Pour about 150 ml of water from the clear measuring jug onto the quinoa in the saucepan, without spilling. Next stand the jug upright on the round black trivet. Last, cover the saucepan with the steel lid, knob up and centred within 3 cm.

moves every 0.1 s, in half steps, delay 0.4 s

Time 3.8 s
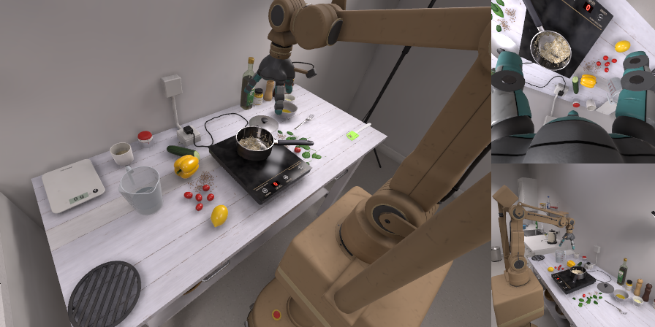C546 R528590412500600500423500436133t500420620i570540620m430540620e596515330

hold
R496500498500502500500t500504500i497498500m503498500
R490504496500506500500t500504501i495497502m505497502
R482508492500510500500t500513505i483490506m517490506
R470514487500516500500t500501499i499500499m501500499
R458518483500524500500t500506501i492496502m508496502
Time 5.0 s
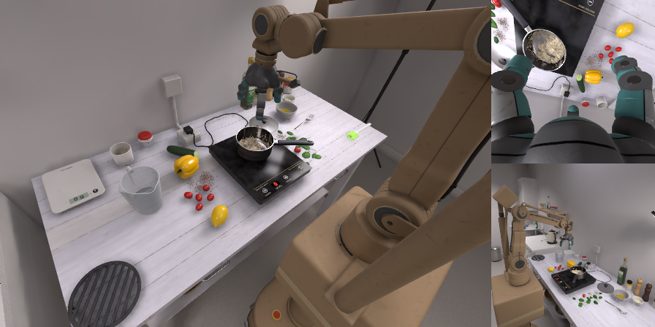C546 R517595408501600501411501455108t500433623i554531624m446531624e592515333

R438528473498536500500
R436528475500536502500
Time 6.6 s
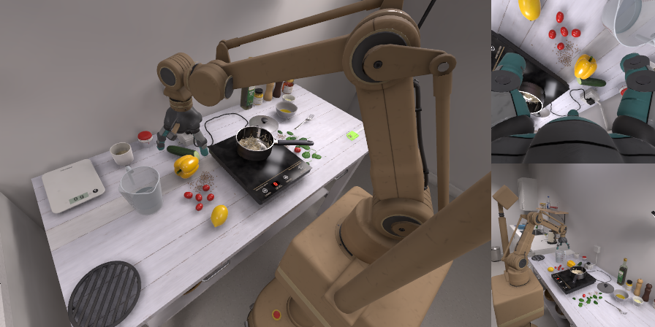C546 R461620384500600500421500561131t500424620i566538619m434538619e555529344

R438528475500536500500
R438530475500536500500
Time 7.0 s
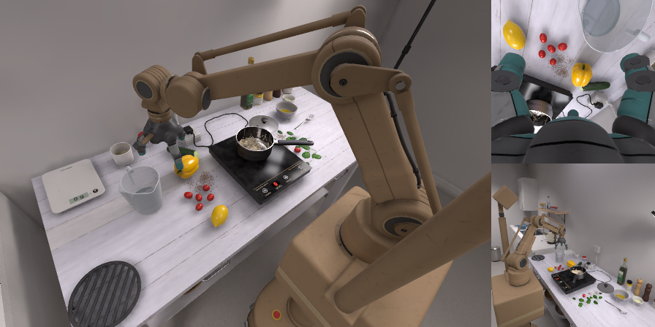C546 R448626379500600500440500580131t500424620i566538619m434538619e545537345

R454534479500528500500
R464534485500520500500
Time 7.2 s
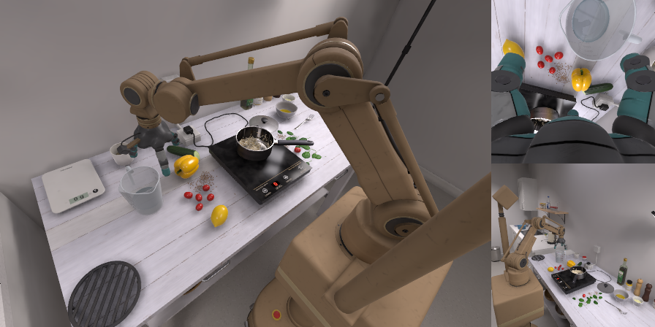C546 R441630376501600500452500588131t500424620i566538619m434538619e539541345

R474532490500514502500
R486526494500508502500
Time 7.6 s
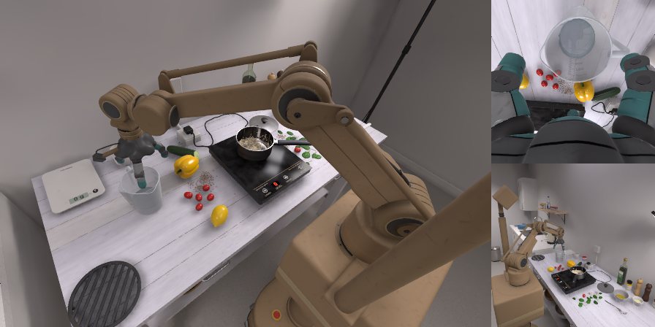C546 R429637371501600500474500596131t500424620i566538619m434538619e530552344

R502502500500500500500
hold
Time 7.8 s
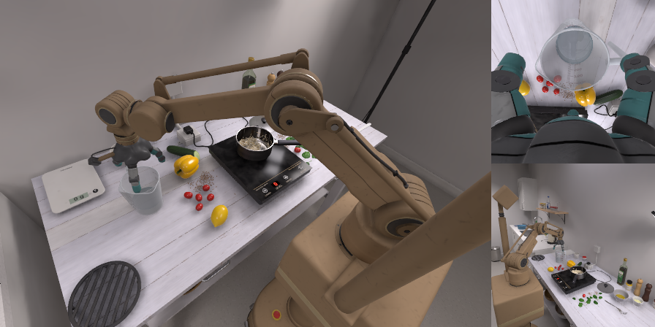C546 R427640370500600500478500598131t500424620i566538619m434538619e527555344

hold
hold
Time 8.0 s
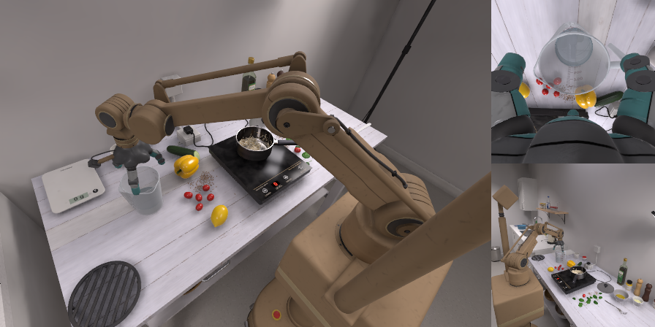C546 R426642370500600500478500598131t500424620i566538619m434538619e526557344

hold
R498508500
R496518500
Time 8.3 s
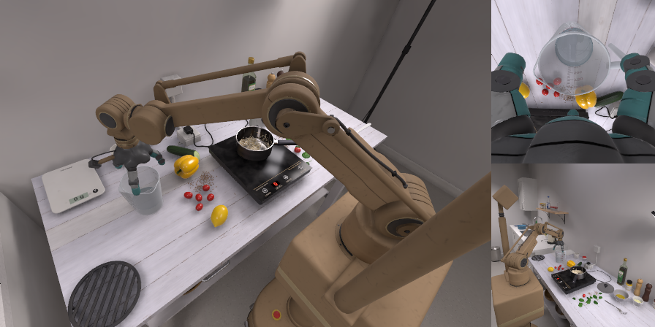C546 R427642370500600500479500598131t500424620i566538619m434538619e526557344

R496530500
R496540500
R498544500
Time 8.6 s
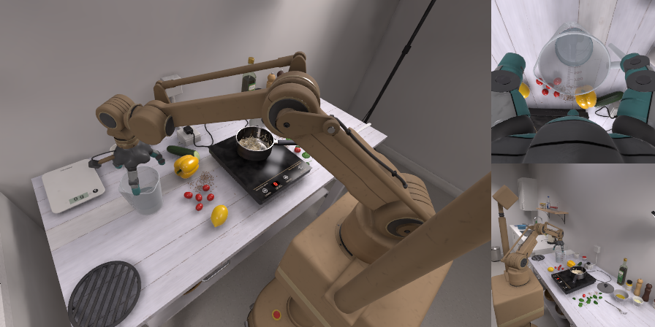C546 R427642370500600500479500598131t500424620i566538619m434538619e526557344

R498540498
R500530498
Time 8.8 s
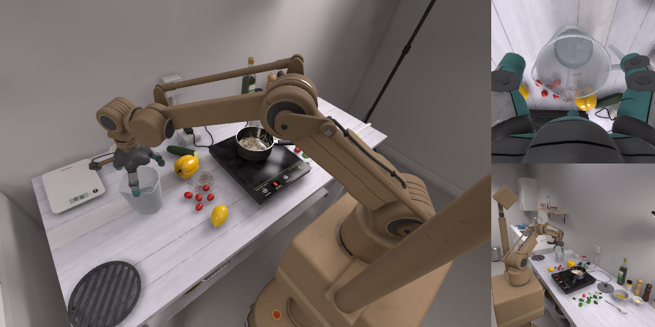C546 R426645370500600500479500598131t500424620i566538619m434538619e525558344

R502522500t500502500i498499500m502499500
R500514500t500505500i495497500m505497500
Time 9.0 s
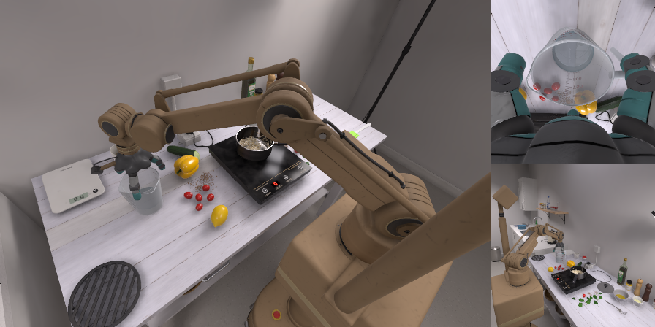C546 R426650370500600500479500598131t500424620i566538619m434538619e524560344

R500508500t500508500i492496500m508496500
Ri491495500m509495500
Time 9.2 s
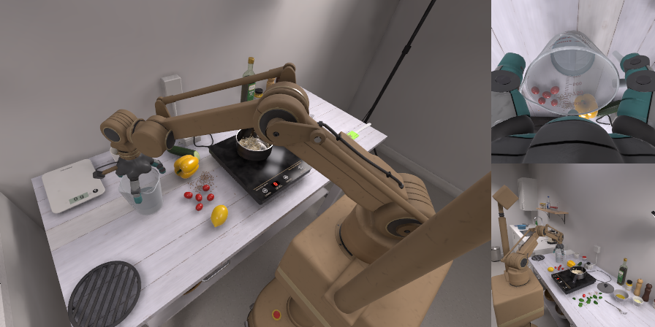C546 R425654370500600500479500598131t500424620i566538619m434538619e523563344

Rt500497500i490494500m510494500
Rt500503501i496497501m504497501
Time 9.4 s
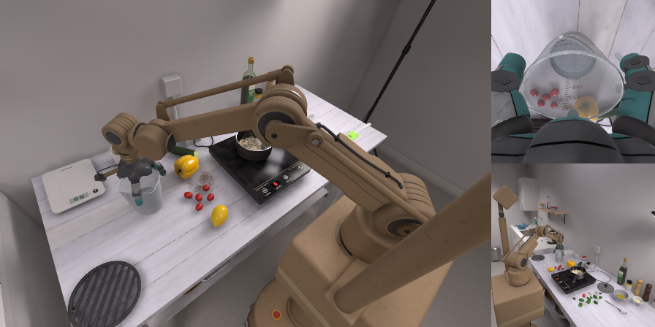C546 R425656370500600500479500598129t500425620i565537619m435537619e522564345

Rt500514502i486492502m514492502
Rt500525501i476486500m525485500
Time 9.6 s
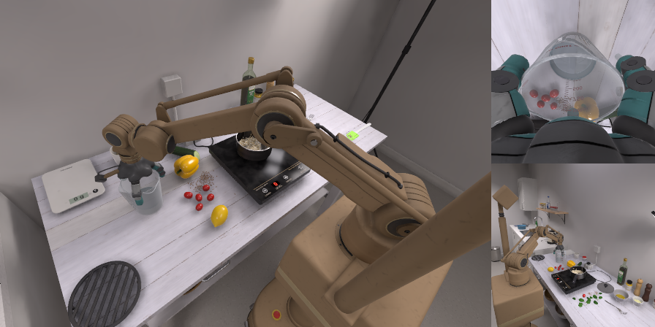C546 R425657370500600500479500598119t500429620i560535620m440535620e522565345

R500500500t500525500i471483497m529482497
Ri471483497m530482497
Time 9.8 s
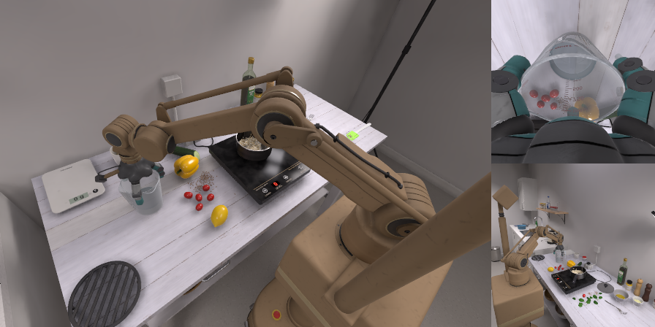C546 R425657370500600500479500598115t500428620i557533619m443533619e522565345

Rt500520500
R502494500
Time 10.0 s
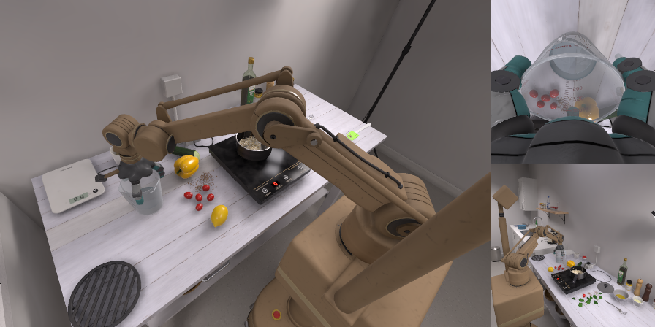C546 R425657370500600500479500598113t500431620i557533620m443533620e522565345

R502488500
R506474500
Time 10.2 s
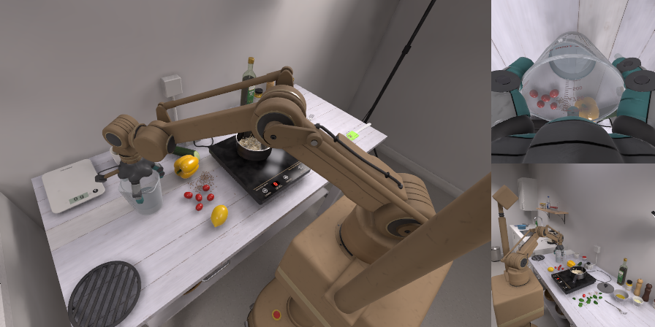C546 R425657370500600500479500598110t500435620i556532620m444533620e522565345

R510458498
R514442500
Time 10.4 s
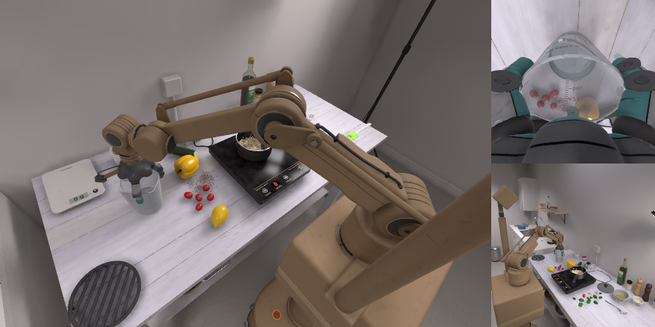C546 R425657370500600500478500598109t500435620i556532620m444532620e522565345

R520432506500496502500
R530428517502494502500
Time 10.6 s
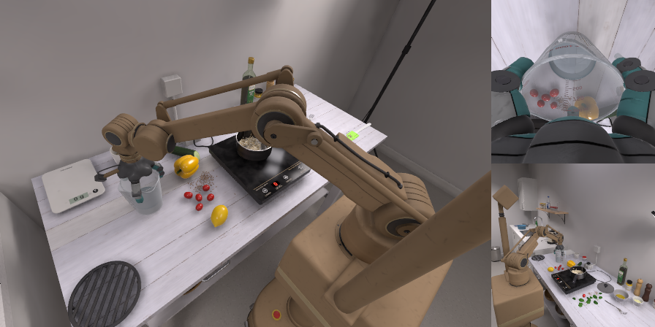C546 R425656370500600500479500598109t500435620i556532620m444532620e522564345

R540428525502492502500
R547436535504488504500
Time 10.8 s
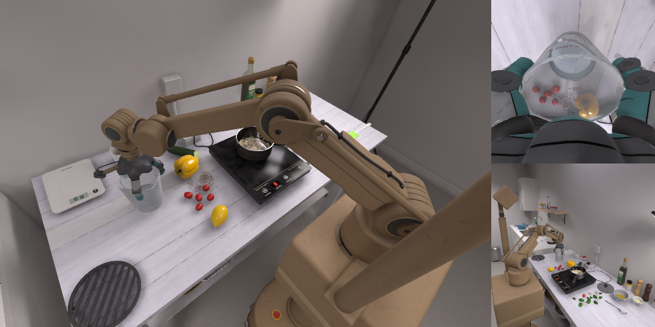C546 R427651370500600500479500598109t500435620i556532620m444532620e524561344

R555448545506484508500
R563460553506482510500
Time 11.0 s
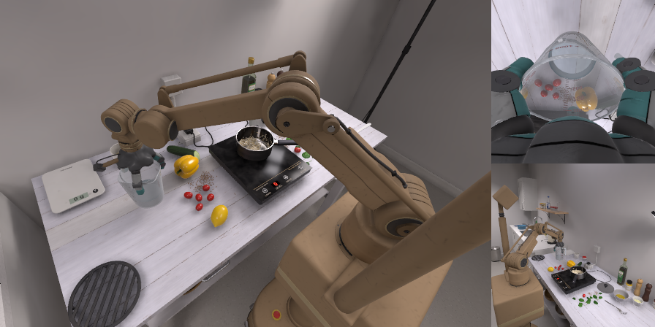C546 R429644371499600500477500597109t500435620i556532620m444532620e526557344

R569472559506480512500
R573482563508478514500
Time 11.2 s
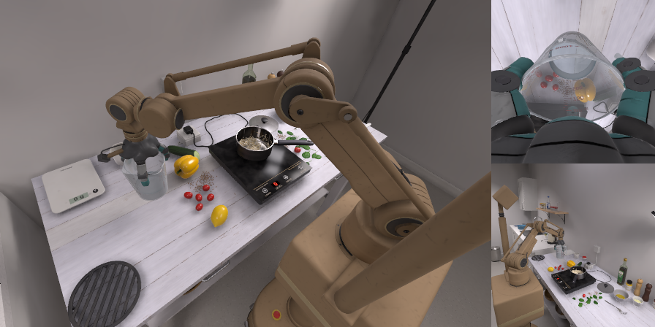C546 R433636374498600501473499596109t500435620i556532620m444532620e531550344

R575488565510478516500
R573492563510480518500
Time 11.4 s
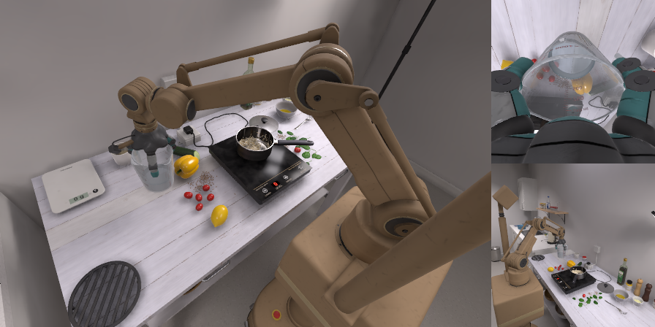C546 R438633378496600503469496595109t500435620i556532620m444532620e537544345

R571492561508480520500
R563492555508482520500
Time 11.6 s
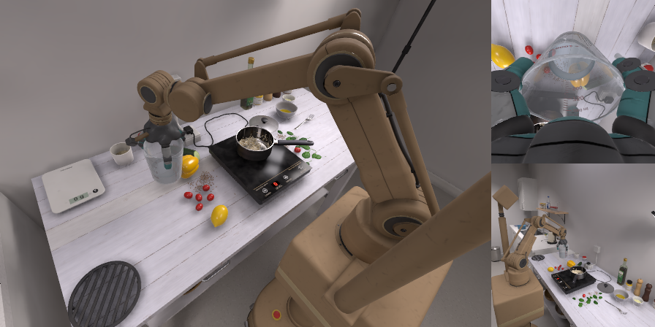C546 R447630386489599505460491591109t500435620i556532620m444532620e543538346

R553494547506484516500
R539496533504488512500
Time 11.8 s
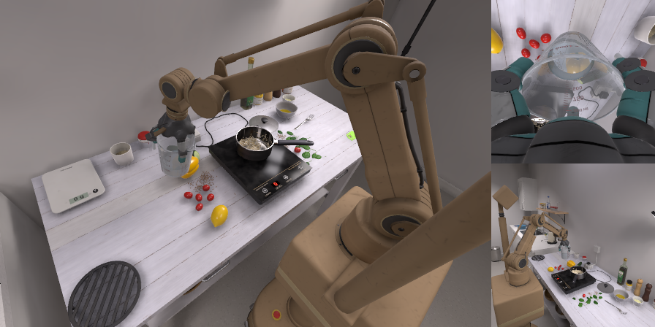C546 R455629393482598507453485587109t500435620i556532620m444532620e550533347

R526496520504494508500
R516496510502498504500
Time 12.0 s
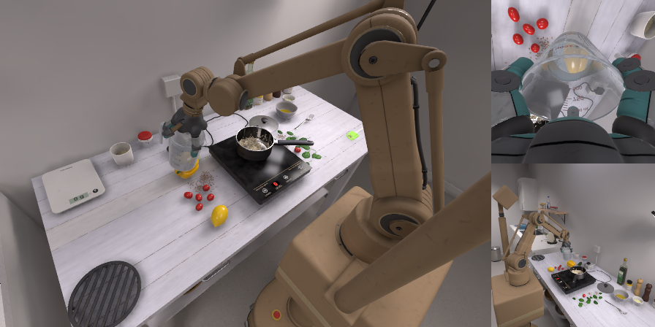C546 R460629398476597508449481584109t500435620i556532620m444532620e557530348

R506496504
hold
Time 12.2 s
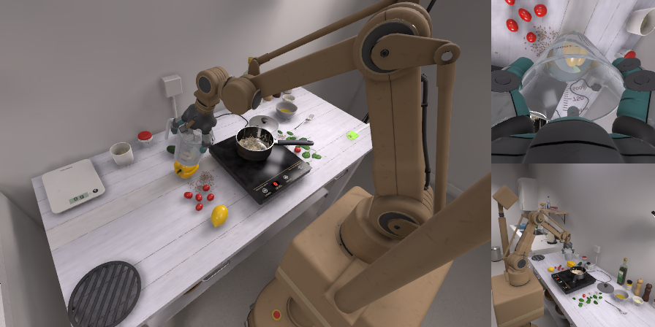C546 R467628405468594508445475579109t500435620i556532620m444532620e561527349

Ri470484497m530484497
R502496500502500502500i470484497m530484497
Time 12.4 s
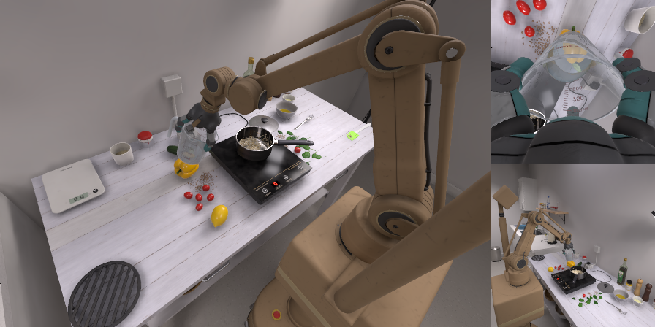C546 R470628406466594508444473578109t500435620i556532620m444532620e564526350

Ri470484497m530484497
Ri470484497m530484497
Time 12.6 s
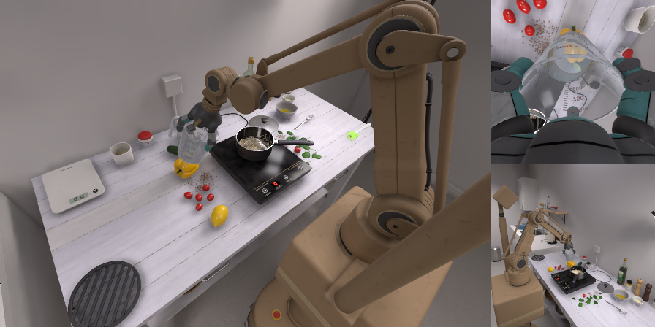C546 R470628407466594508444473578109t500435620i556532620m444532620e564526350

R504496500500498502500i470485497m530484497
R508496504500496504500i470485497m530484497
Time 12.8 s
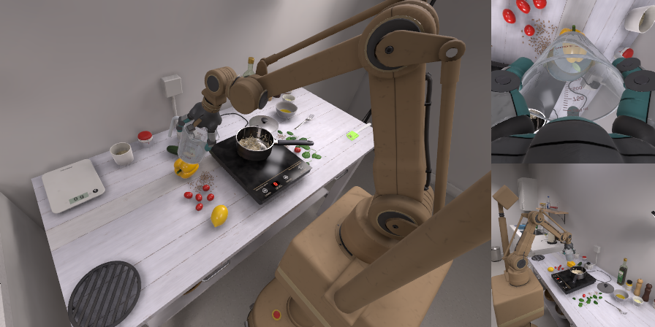C546 R470628407466594508444472578109t500435620i556532620m444532620e564526350

R520496514502494510500i470485497m530484497
R532496525504490514500i470485497m530484497
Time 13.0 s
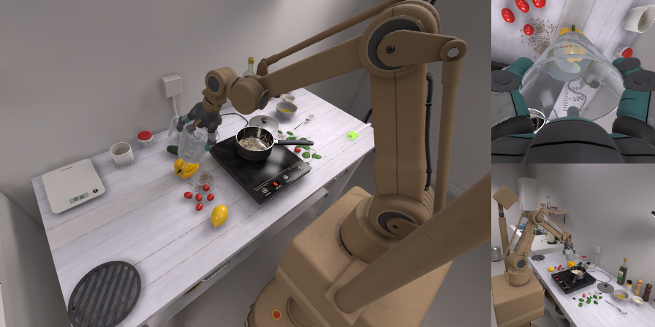C546 R470628407465593509444472578109t500435620i556532620m444532620e564526350

R545494535504486520500i470485497m530484497
R555494545504484524500i470485497m530484497
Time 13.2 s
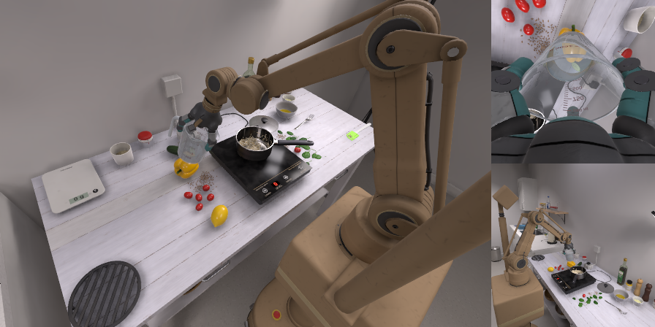C546 R470628407465593509444472577109t500435620i556532620m444532620e564526350

R563496553503482528500i470485497m530484497
R569498557503480530500i470485497m530484497
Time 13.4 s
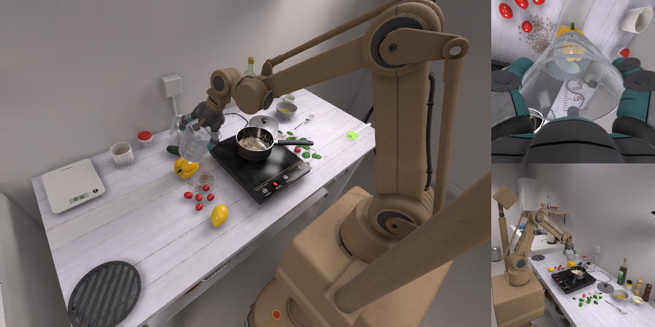C546 R472628408462592508443470576109t500435620i556532620m444532620e565526350

R569496557501480532500i470485497m530485497
R567496555501480532500i470485497m530485497
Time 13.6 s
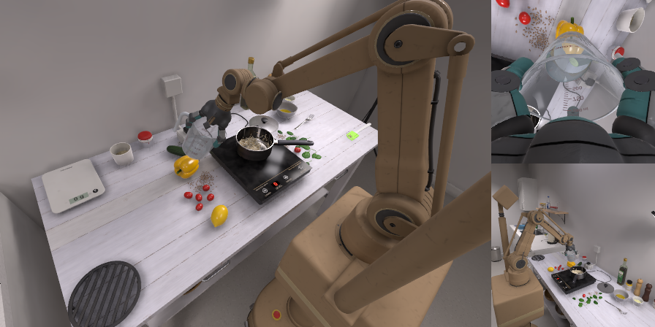C546 R478628413453588507441463572109t500435620i556532620m444532620e568525351

R561500551501482532500i470485497m530485497
R553504545499484530500i470485497m530485497
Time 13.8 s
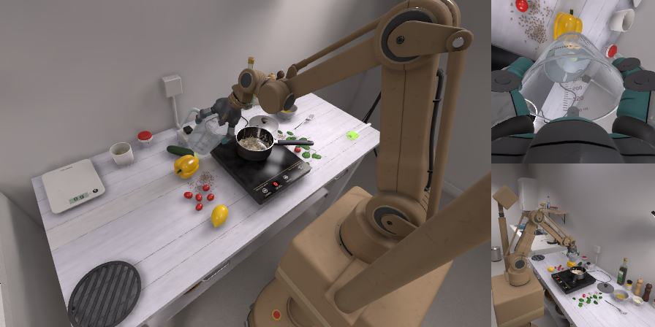C546 R484628419444582504440456567109t500435620i556532620m444532620e572524354

R543508535497488530500i470485497m530485497
R534512523497492532500i470485497m530485497
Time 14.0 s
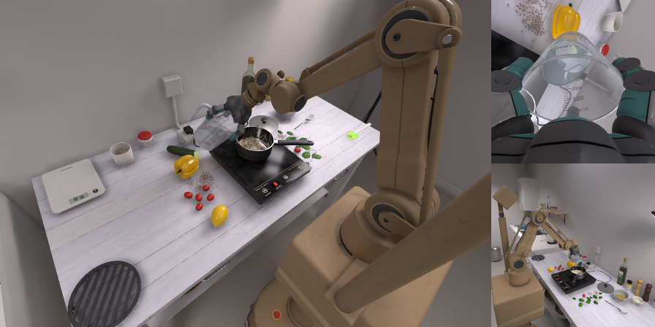C546 R492628426434575499441449562109t500435620i556532620m444532620e575525358

R524514512497496532500i470485497m530485497
R518514506495498528500i470485497m530485497
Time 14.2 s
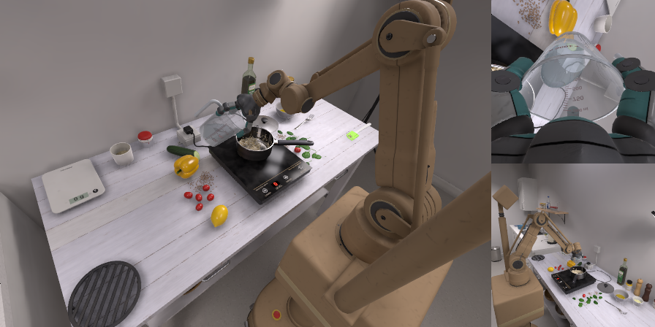C546 R498628431426567495443442558109t500435620i556532620m444532620e577527363

R512512502496500526500i470486497m530485497
R510508500498500524500i470486497m530485497
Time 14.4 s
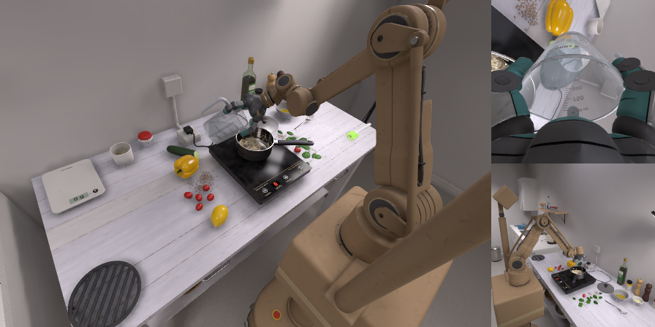C546 R502629435419558491448436556109t500435620i556532620m444532620e578530369

R508506500498500518500i470486497m530485497
R506502500498498514500i470486496m530485496
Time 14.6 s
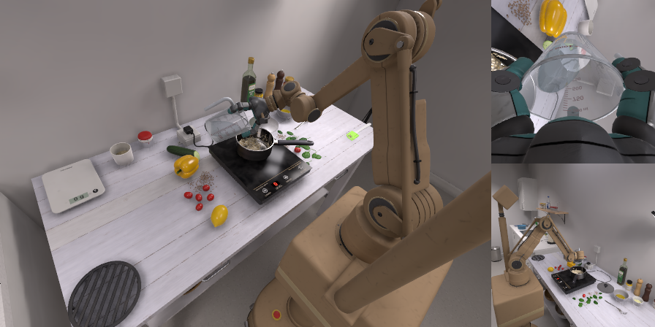C546 R505631436413548489455431557109t500435620i556532620m444532620e579533375

R504500500498498512500i470486496m530485496
R504500500500500508500i470486497m530485497
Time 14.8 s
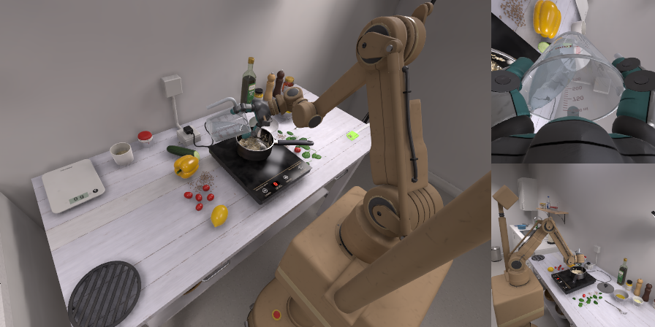C546 R506632436409540489461428558109t500435620i556532620m444532620e579537380

R502500498500500506500i470486497m530485497
R502498498i470486497m530485497
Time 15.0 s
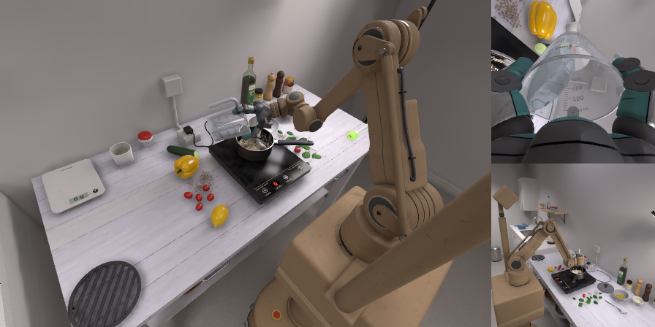C546 R506633436407535488465426558109t500435620i556532620m444532620e579539383

R502498500500500504500i470486497m531485497
R502498500500500506500i470486497m531485497
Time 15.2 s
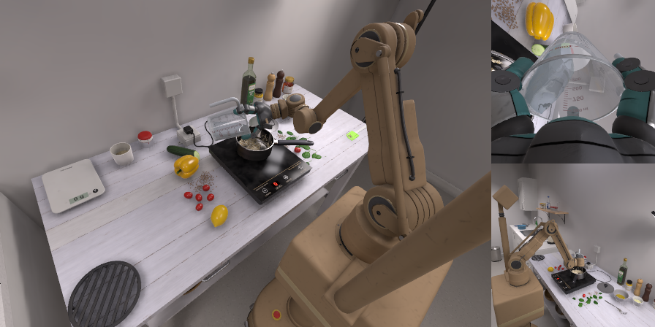C546 R507633436406531488468426558109t500435620i556532620m444532620e579541384

R504498500498500506500i470486497m531485497
R504500500498500506500i470486497m531485497
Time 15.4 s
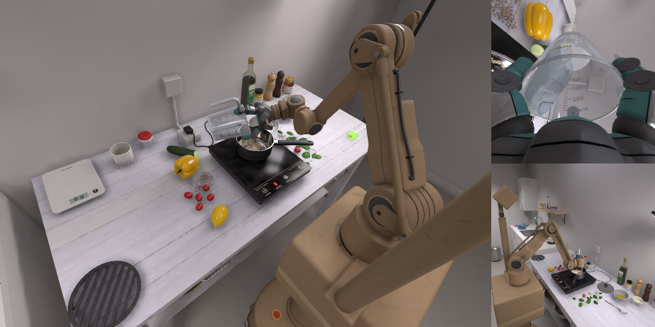C546 R507633436405530488469425558109t500435620i556532620m444532620e579541385

R502498498500500506500i470486496m531485496
R502498498i470486496m531485496
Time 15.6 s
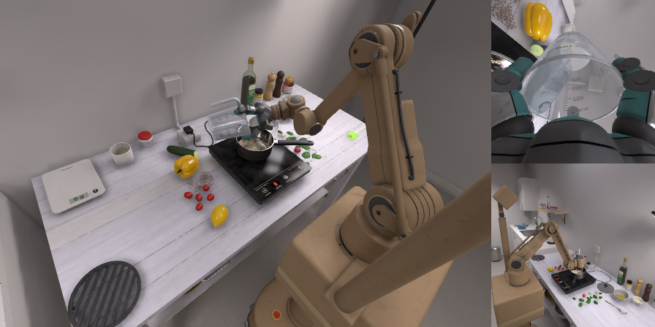C546 R507633436405529488470425558109t500435620i556532620m444532620e579542385

R502498500500500504500i470486497m531485497
R504500500500500506500i470486497m531485497
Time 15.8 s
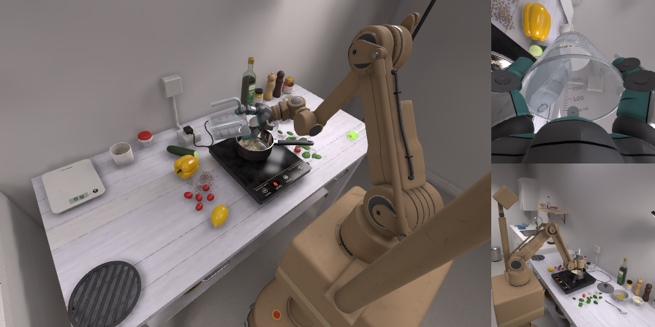C546 R507634436405527487471425559109t500435620i556532620m444532620e579542386

R504500500500500506500i470486497m531485497
R502498500498500506500i470486496m531485496
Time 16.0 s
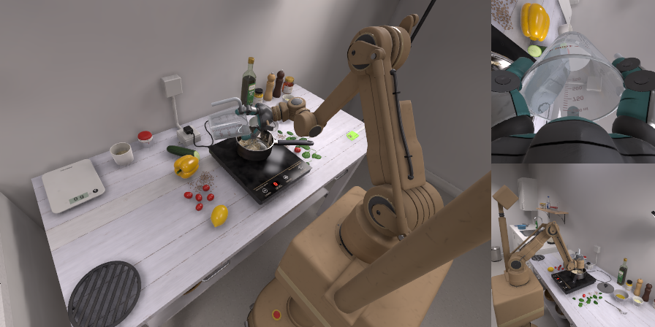C546 R507634436404526487472424559109t500435620i556532620m444532620e579543387

R502498498i470486496m531485496
R502500498500500504500i470487496m531486496
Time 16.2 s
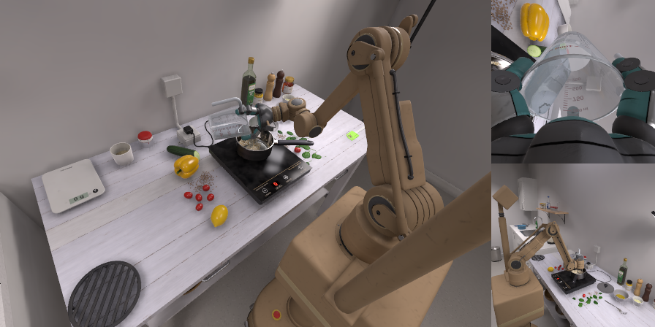C546 R508634436404525488473424559109t500435620i556532620m444532620e579543387

R502498500500500506500t500524498i469482494m531482494
R502498500500500506500
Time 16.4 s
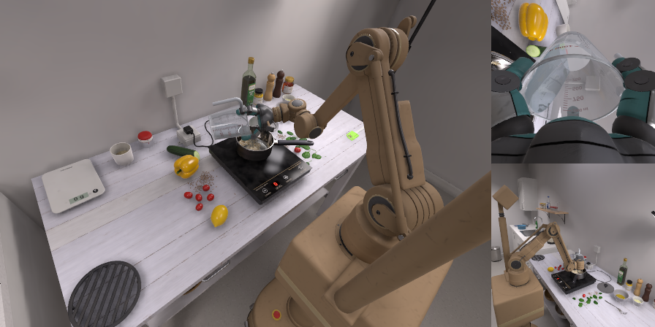C546 R508634436403523488474423559109t500435620i556532620m444532620e579544388

R502500500500500504500
R502500498500500504500
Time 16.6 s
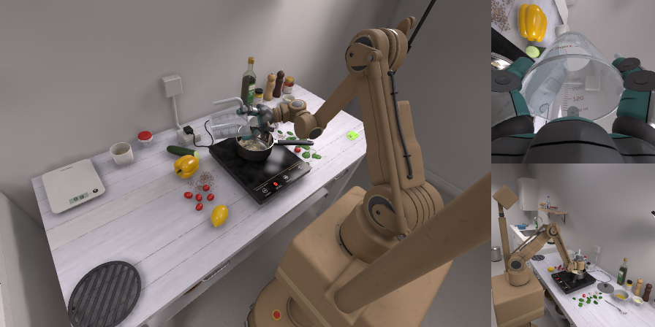C546 R508634436403522487475424559109t500435620i556532620m444532620e579545388

R502498498500500506500
R502498500
